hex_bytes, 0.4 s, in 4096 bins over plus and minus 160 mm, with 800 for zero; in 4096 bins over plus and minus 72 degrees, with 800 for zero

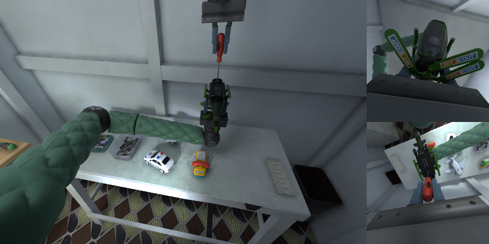R 115 121 507, 7 100 -1, -97 7 25, 22. L 124 290 488, -1 -100 0, -99 1 15, 57. Base. Head 9 39. Camera 688, 0 64 77, 100 0 0

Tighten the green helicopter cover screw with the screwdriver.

7EA7E08078027FD2A8FFF800800800800800800922800800800800800
